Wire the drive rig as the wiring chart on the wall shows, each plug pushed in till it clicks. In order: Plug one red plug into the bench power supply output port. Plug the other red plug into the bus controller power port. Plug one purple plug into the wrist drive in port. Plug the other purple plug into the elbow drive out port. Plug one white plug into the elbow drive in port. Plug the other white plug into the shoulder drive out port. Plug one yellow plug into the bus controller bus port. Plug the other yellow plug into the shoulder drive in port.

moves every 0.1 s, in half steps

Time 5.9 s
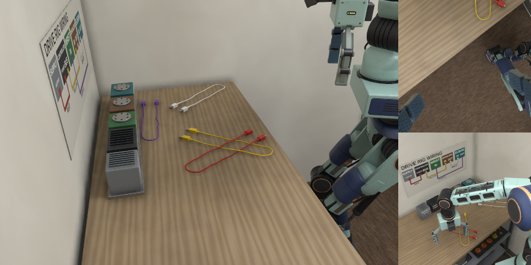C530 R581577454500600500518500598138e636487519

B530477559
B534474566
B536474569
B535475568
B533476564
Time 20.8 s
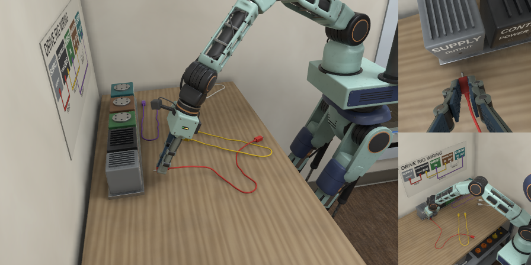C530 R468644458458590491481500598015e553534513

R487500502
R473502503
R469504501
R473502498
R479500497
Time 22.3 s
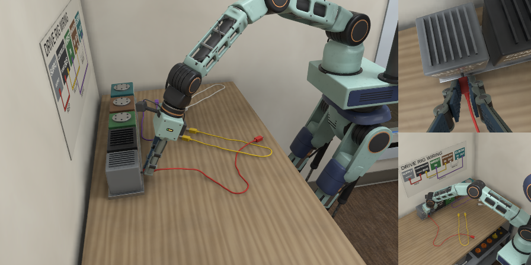C530 R458645457459591492481500598015e548543513

R488496497
R484496495498500503500
R481496496
R481496496
hold
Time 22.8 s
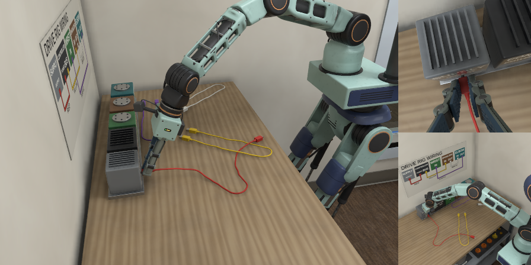C530 R457645457459591492481500598015e547545513

R484496495499500506500
R490496497
hold
R492496498
R498496499499498502500
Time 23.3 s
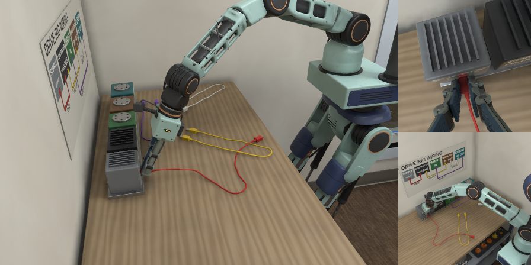C530 R456645457458590492481500598015e547545513

R504494500500498500500e497492510
hold
hold
hold
R504494500500500500513
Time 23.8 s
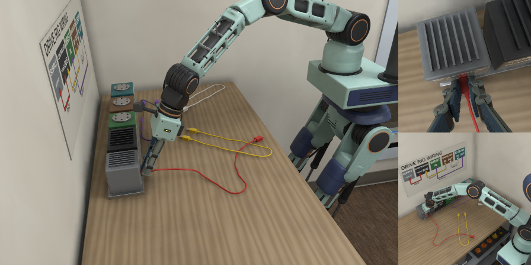C530 R456645457458590492480500598015e547544514

hold
hold
hold
R506490501
R514466504500502500500
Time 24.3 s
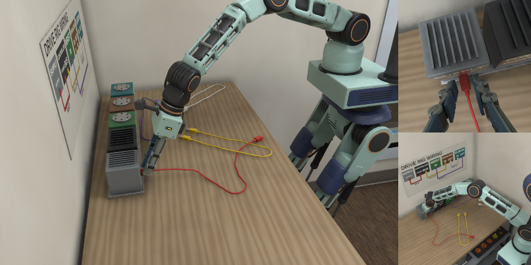C530 R458642457458590492481500598028e547543514

R523448509500510500500
R531446511500522500500
R535456516501532498500
R536466518501536498500
R538476522501538498500
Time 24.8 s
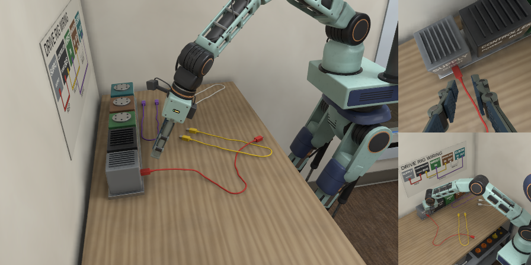C530 R466630461457590502505501600028e555530512

R540484523501540498500
R540492526503540499500
R540498526503538499500
R540500526500538500500
R541504529501538498500
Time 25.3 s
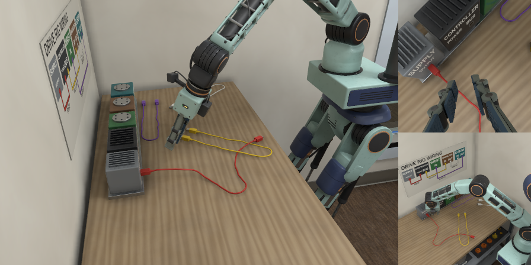C530 R477629468461590517541501591028e563524507

R540504526501538498500
R540506526501538498500
R540506526503538499500
R541506529503540499500
R540506526500538500500e507498495
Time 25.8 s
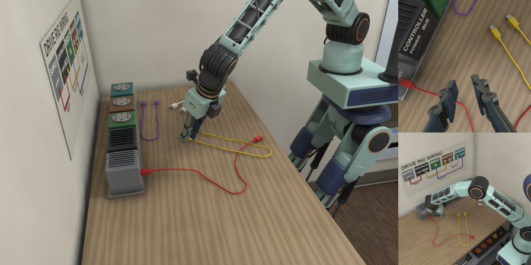C530 R489630475470590530571500571028e568523503

R542506527500538500500e505498499
R541506529501538498500
R540504526501538498500
R540506526501540498500
R542506527501540498500
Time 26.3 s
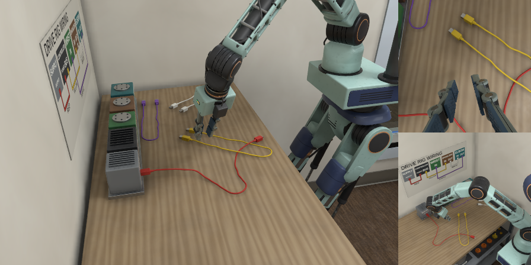C530 R500632482483591539591500541028e569522502

R542506527501538498500
R540504526500536500500
R540506526502538501500
R540506526501540498500
R540506526501538498500
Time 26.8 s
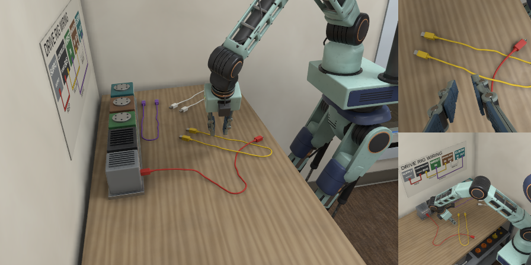C530 R511633489498590543600500506028e571521502

R539504528500538500500
R540504526500538500500
R541506524501538498500
R542506527501538498500
R542504527500538500500
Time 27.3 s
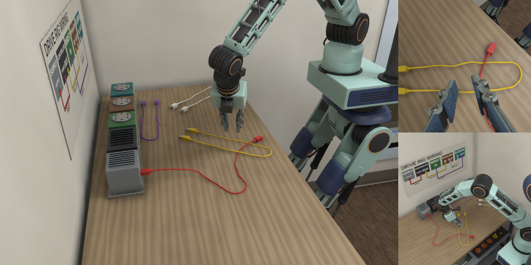C530 R522635496512590541596500471028e572518504

R542504527500540500500
R541506524501540498500
R539506525501538498500
R540504526500536500500e499484522
R541504524500538500500e500484521
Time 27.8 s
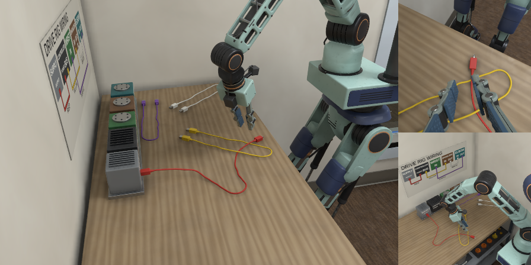C530 R534636503526591534579500439028e573514509

R541506524500538500500e509486508
R541506524501538498500e517490494
R540504526501538498500e521492487
R530502520500530500500e518494489
Re510498494
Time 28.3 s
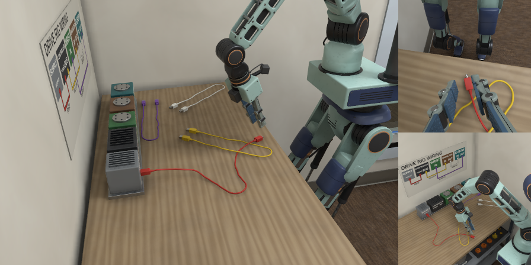C530 R543637509535591524556500417028e577511508

hold
hold
hold
R503522499e496512484
R505542499e494526471
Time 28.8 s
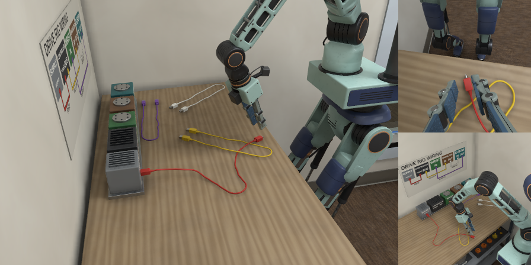C530 R544641509535590524556500417028e577512506

R504548500e490528473
R503544499
R500540500
R500536500
R500528500
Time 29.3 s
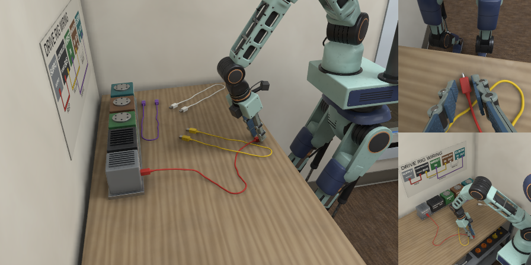C530 R544652509536590524556500417028e573519501

R500522500
R500512500
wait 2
R502504501
R502502501500500500490
R502502501500500500490
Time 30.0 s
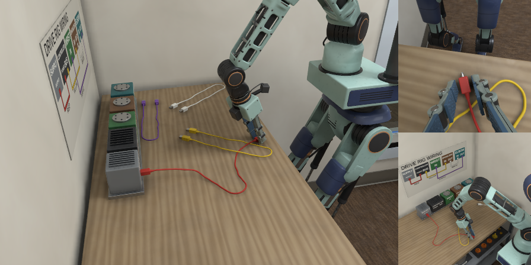C530 R544653509535590524557500418028e572521501

R502502501500500500490
R500502500500500500479
hold
hold
hold
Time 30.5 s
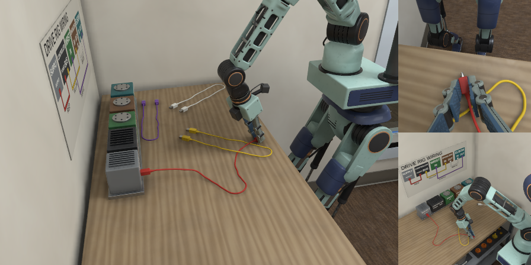C530 R544653509535590524557500418015e572521501

hold
R500498500
R500482500
R500460500
R500438500
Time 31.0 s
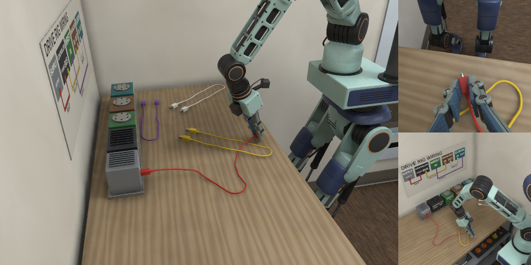C530 R544648509535591524556500417015e574518502

R500432500
R500454500
R500484500
hold
hold
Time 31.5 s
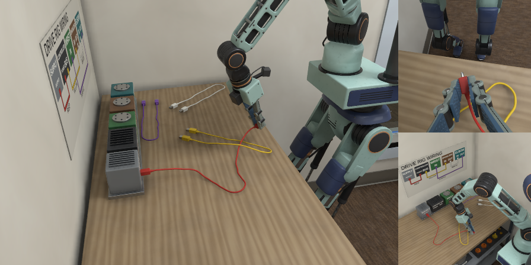C530 R544640509535590524557500418015e578512505

R484498495500484500500
R467494490500468500500
R461490487500462500500
R461490487500462500500
R461490487500460500500
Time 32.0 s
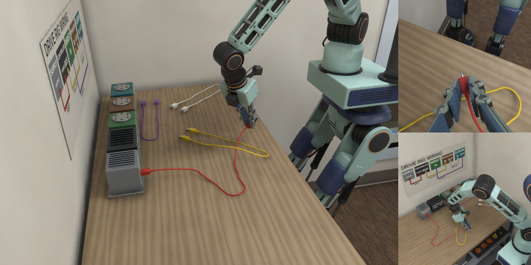C530 R536637506527590533578500438015e578514502

R461492487499460502500
R461492487499462502500
R460490488500462500500
R460490488500462500500
R461492487499462502500
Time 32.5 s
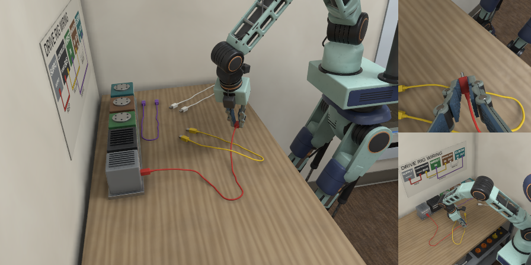C530 R525635503513590540595499469015e578516500

R461492487499460502500
R461492487500460500500
R461494487500462500500
R461494487500462500500
R460494486499462502500
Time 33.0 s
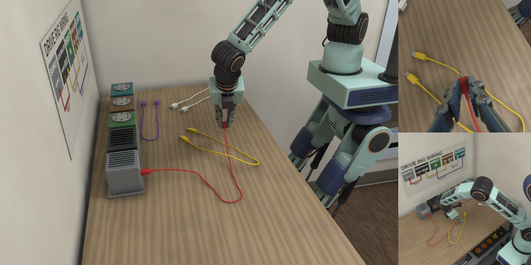C530 R514633499498590543600499506015e578516500

R460496486499462502500
R460498486500460500500
R461498487498462499500
R461498487498462499500
R460500486499460502500
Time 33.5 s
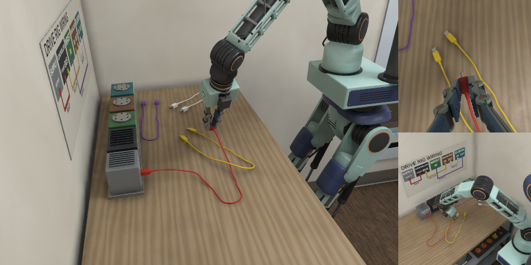C530 R503632495484591539591499541015e577516501

R461502484499462502500
R461502487499462502500
R461502487500462500500
R462504485498462499500
R461506484497462501500
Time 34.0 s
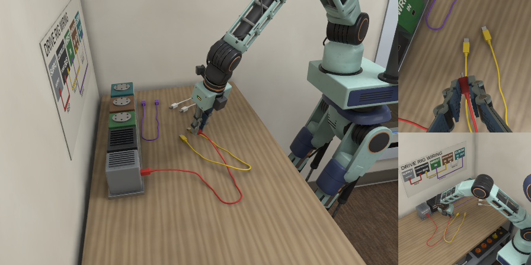C530 R493633492471591530571499571015e575516503

R459506487499460502500
R461506487499460502500
R462508485500462500500
R462508485500462500500
R460508486498462499500
